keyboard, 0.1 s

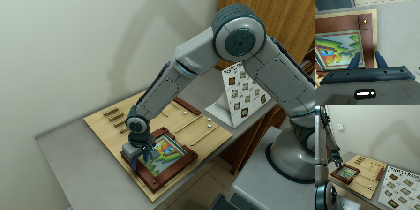R -40 653 456, 0 100 -1, -76 -1 -66, 47. Base. Camera 731, 3 63 77, 100 -4 0

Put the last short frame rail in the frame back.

> d5 r6 w9
